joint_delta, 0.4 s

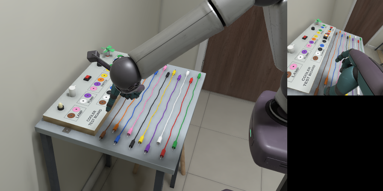R joints -31 38 -3 90 -43 68 154, 563 116 956, 34 -4 -94, -10 -99 0, 54, tips 15 -1 124, 15 93 125, 6 43 74, -10 40 66, -21 39 60. Torso joints 670. Base. Camera 288 787 1534, 22 -76 -61, -94 -32 7

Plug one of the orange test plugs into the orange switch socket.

R529591494342641669547472t500519500i500478500m500500500r500500500l500500500 B500500500
